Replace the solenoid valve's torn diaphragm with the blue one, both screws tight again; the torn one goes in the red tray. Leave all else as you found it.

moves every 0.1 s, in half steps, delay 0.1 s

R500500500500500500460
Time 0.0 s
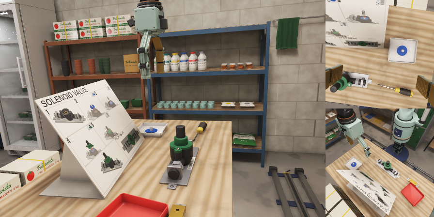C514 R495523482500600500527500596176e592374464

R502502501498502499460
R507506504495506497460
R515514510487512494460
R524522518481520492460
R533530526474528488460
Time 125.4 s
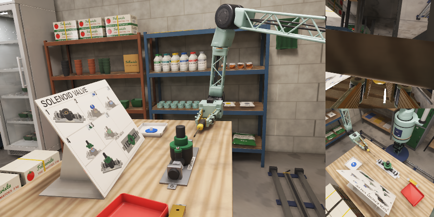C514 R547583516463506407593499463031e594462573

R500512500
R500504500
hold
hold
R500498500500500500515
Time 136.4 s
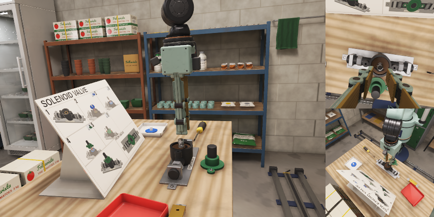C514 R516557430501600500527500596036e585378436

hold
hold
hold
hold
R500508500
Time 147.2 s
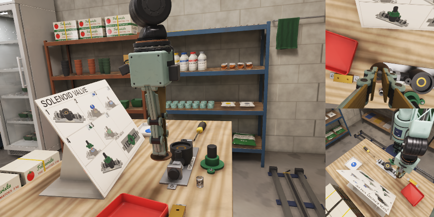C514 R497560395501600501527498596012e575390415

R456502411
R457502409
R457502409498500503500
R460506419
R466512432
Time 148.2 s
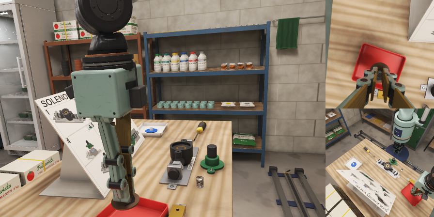C514 R480566358500600501527499596012e565409394

hold
R500500500
hold
hold
hold
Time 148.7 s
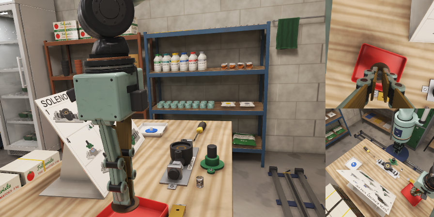C514 R480568358500600500527500596012e565409394

R500510500
R500522500
R500540500
R500548500
R500546500
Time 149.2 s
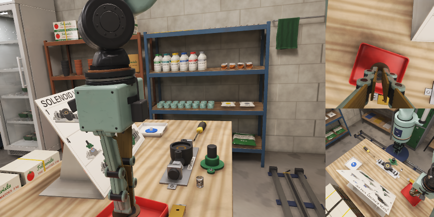C514 R480574358500600500527500596012e563412394

R502536501
R500522500
R500514500
R500508500
hold
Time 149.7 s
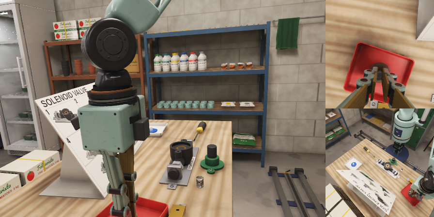C514 R480581358500600500527500596012e560417392

hold
R500500500500500500517
hold
hold
hold
hold
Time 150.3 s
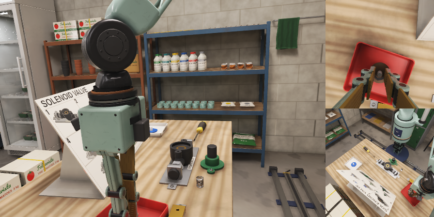C514 R480581358500600500527500596030e560417392

hold
R500498500
R500490500
R500476500
R499454502
R499436504
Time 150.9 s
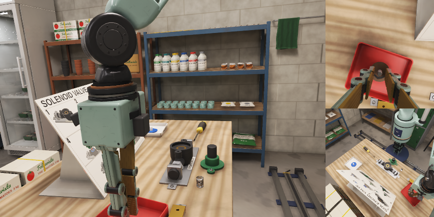C514 R480578358500600500527500596030e561415393

R502428516
R503434531
R505452561
R505470587
R505488601
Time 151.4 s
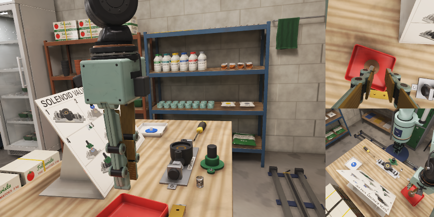C514 R481562368499600500527500596030e567404400

R507496605
R506500607
R507500610
R508500608
R507500605
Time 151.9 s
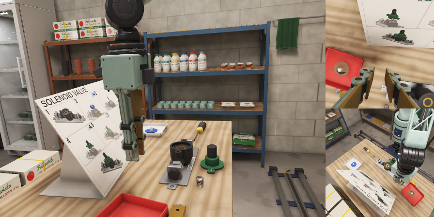C514 R482561398499600499527501596030e568397417

R506500607
R508498608
R506500607
R506500607
R508500608
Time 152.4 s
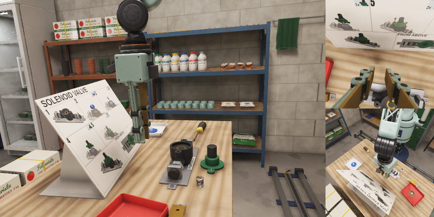C514 R484561427499600499527501596030e568393434

R508500608
R506500607
R506500607
R508500608
R508500608
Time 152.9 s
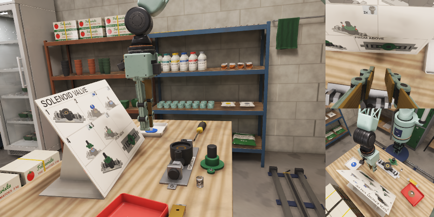C514 R486561457500600499527501596030e569392451

R506500607
R507500605
R509500606
R506500607
R503500608
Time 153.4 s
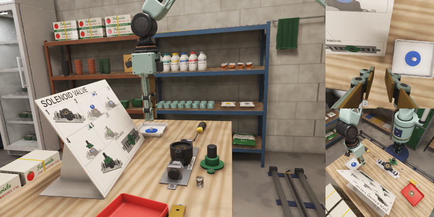C514 R489560487500600499527501596030e571392468

R500500605
R493504598
R482510586
R482526560
R489540531
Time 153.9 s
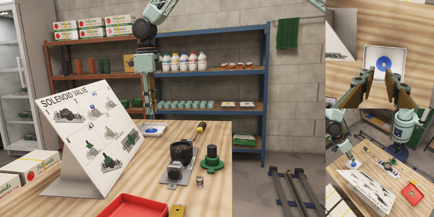C514 R487562513500600499527501596030e570397484

R495536511
R499524502
R499510497
hold
hold
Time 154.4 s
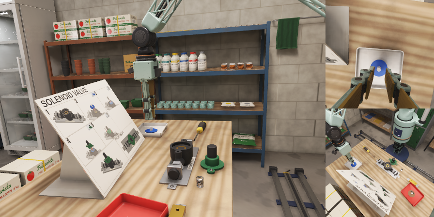C514 R486569516500600500527500596030e566403488

hold
R500508500
R498518499
R499534497
R499544497
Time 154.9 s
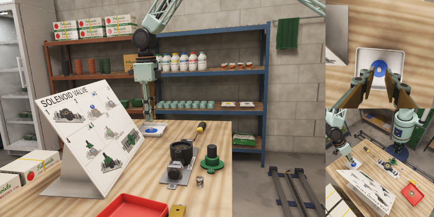C514 R486571515500600500527500596030e566404487

R501544498
R500534500
R500522500
R500516500
hold
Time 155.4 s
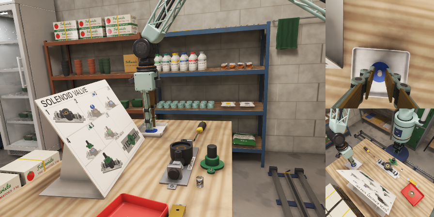C514 R486581515500600500527500596030e562409489

hold
R500500500500500500480
hold
hold
hold
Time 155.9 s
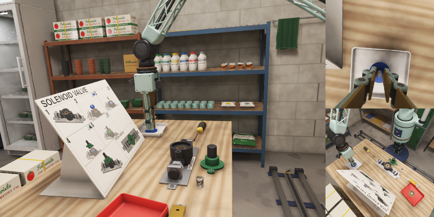C514 R486582515500600500527500596013e561410489

hold
hold
R500498500500500500496
hold
R500500500
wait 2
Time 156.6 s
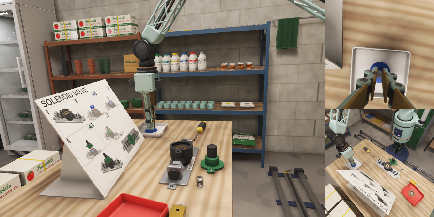C514 R486581515500600500527500596012e561410489

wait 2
R500488500
R500474500
R501452498
R501436498
R505426489
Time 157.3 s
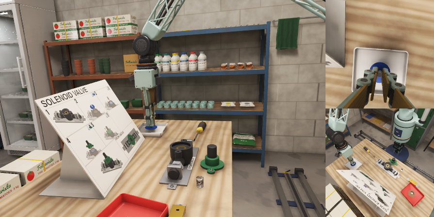C514 R486576515500600500527500596012e564406488

R508432474
R515450448
R526466424
R533484407
R534494398
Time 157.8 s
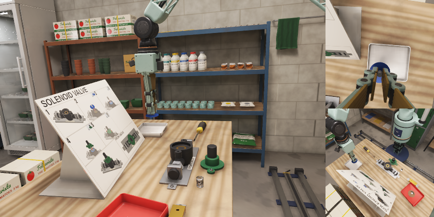C514 R489560504499600501527500596012e572394479

R535502396
R535500396
R534500398
R535500396
R535500396
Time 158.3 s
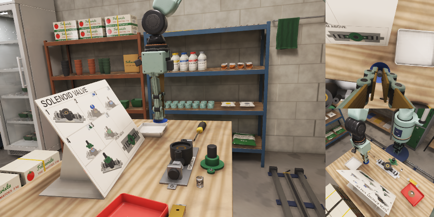C514 R499559476499600502527499596012e576386463

R535500396
R534500398
R534502398
R533502402
R531502410
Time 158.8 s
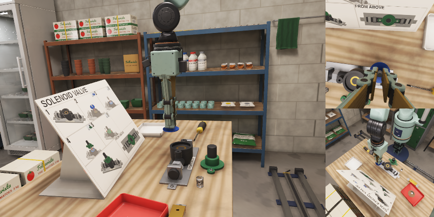C514 R508560448499600502527499596012e581381446

R522506426
R516512446
R510516471
R502518489
hold
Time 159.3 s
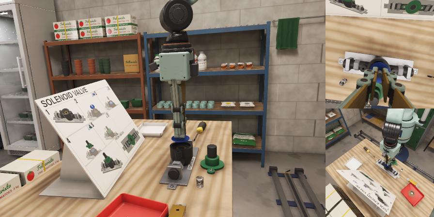C514 R514562430500600501527499596012e582380436

hold
hold
R500500500
R500502500
R500504500
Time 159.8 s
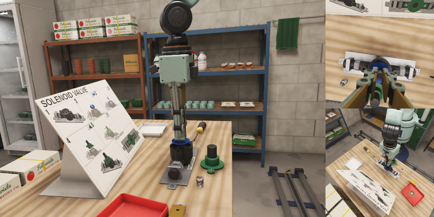C514 R514563430500600500527500596012e581381436

R500506500
R500508500
R500510500
R500510500
R503510499
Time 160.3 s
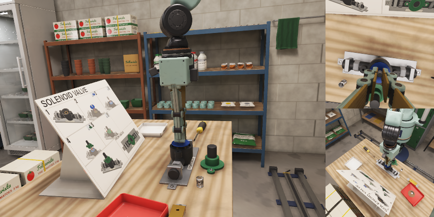C514 R514565430500600500527500596012e580382436

R503510499
R500510500
R500508500
R500508500
R500508500
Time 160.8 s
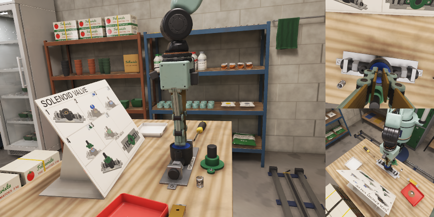C514 R514568430500600500527500596012e578384436

hold
R500502500
hold
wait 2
R500500500500500500518
hold
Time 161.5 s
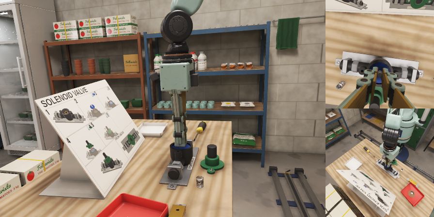C514 R514569430500600500527500596012e577384436

hold
hold
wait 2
R500494500
R500484500
R501466498500500500506
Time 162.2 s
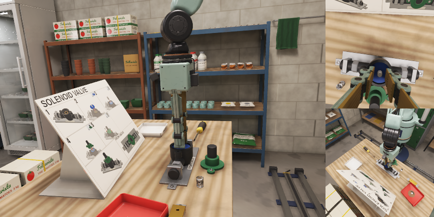C514 R514568430500600500527500596030e578384436

R502446494
R509450472
R519476436
R526502407
R529510397
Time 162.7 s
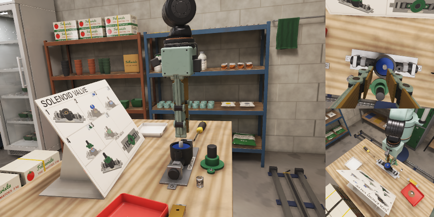C514 R516558423500600500527500596037e585378432

R529514402
R526524409
R518534428
R511544457
R505544482
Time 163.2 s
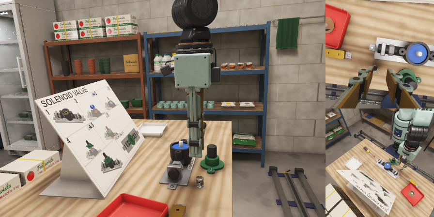C514 R523563398500600502527498596037e586380416

R502532494
R501516498
R499506502
hold
hold
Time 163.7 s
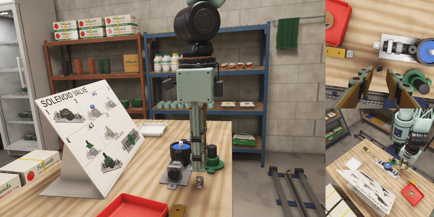C514 R524570396500600501527499596037e582384413

hold
R500508500
R500518500
R500534500
R501542498
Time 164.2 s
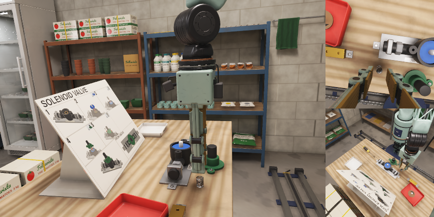C514 R524572396500600500527500596037e580386413

R500542500
R500532500
R500524500
R500516500
hold
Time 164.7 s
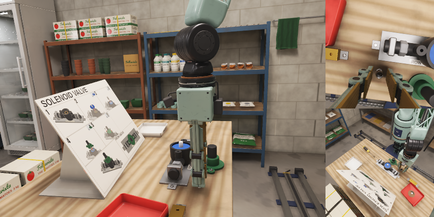C514 R524582396500600500527500596037e574392411

hold
R500500500
R500500500500500500480
hold
hold
hold
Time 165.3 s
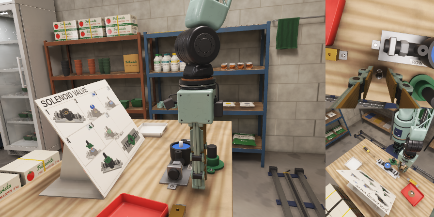C514 R524583396500600500527500596035e574392411

hold
R500500500500500500494
hold
hold
R500490500
R500476500
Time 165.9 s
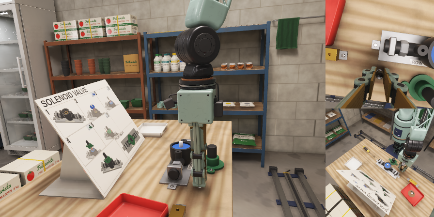C514 R524583396500600500527500596020e574392411

R500454500
R500440500
R499430504
R497430512
R491438532
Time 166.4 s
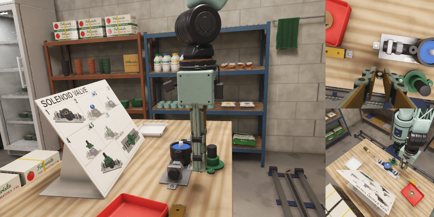C514 R524570396499600500527500596020e582384414

R484450554
R475470577
R472490594
R471500596
R476500587
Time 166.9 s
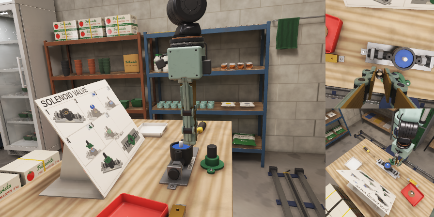C514 R519559413500600499527501596020e586378427

R483504570
R486508551
R491514528
R496516509
hold
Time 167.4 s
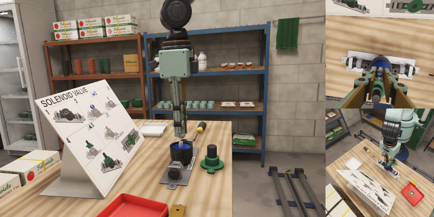C514 R515560430501600499527501596020e583380437

R500502500
hold
hold
R498500499499500497500
R497500501497500493500
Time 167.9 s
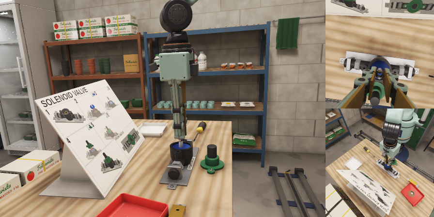C514 R514561430500600500527500596020e582380436

R494502501496500488500
R493502503495500485500
R492502502495500485500
R492502502496500488500
R494502501497500491500
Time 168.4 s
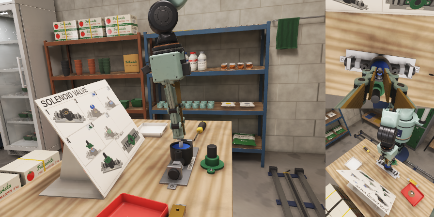C514 R513561430511599497527500596020e577385438

R498502499497500493500
hold
hold
hold
R502498501502500504500
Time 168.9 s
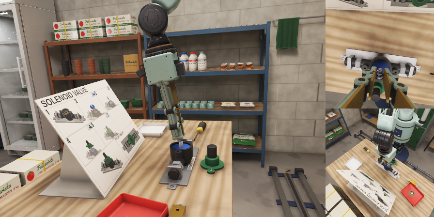C514 R512562430516599495527500596020e574387439

R503498499503500507500
R506500499504500512500
R506502499505500515500
R508500498505500515500
R507496500505500515500
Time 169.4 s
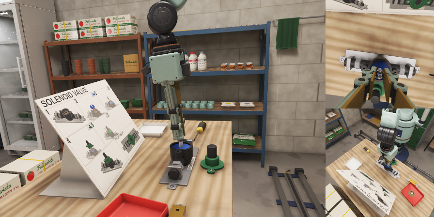C514 R513562430508600498527500596020e578384438

R506498499504500512500
R503498499503500507500
R501500498501500503500
hold
hold
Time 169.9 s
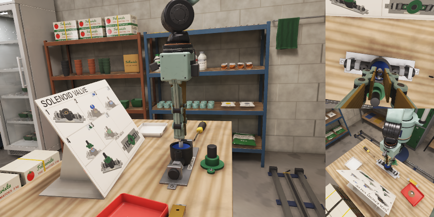C514 R514561430499600500527500596020e583380436

hold
R500502500
R500506500
R501510498
R503510499
R500510500
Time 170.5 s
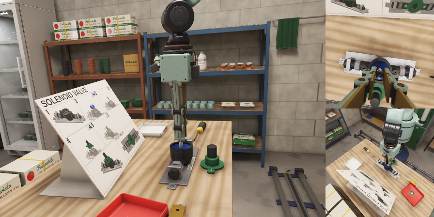C514 R514563430499600500527500596020e582381436

R500510500
R500512500
R500512500
R500512500
R500510500
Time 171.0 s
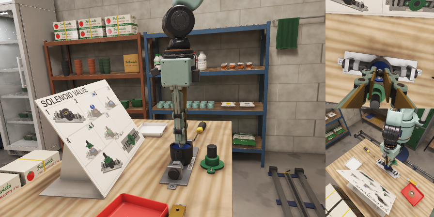C514 R515566430499600500527500596020e580382436

R500510500
R500508500
R500506500
hold
hold
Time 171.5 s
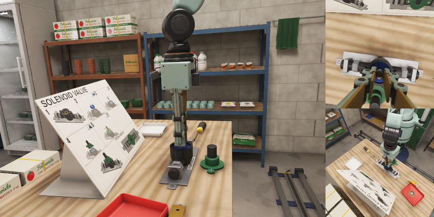C514 R515568430499600500527500596020e578383435

R500500500
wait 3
R498500499500500500514
hold
R500500500
hold
hold
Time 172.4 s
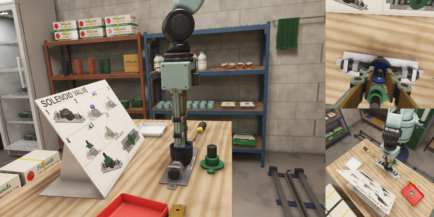C514 R515568430499600500527500596034e578384435

hold
R500496500
R500488500
R503474499
R503456499
R517450497500500500512
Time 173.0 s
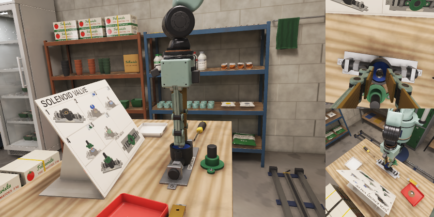C514 R515565430499600500527500596034e580382436

R547464488
R574486479499500497500
R583498476
R574506479
R559514484
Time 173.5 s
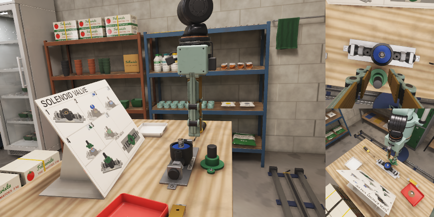C514 R528558426498600500527500596046e592373434

R538518489
R519518496
R506514499
hold
R500502500499500497500
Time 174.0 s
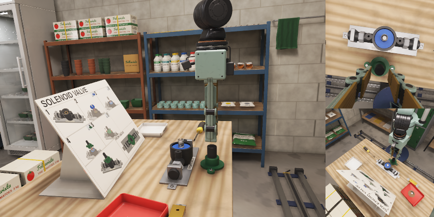C514 R538562423499600500527500596046e593372431

hold
hold
R500508500
R500518500
R501534498
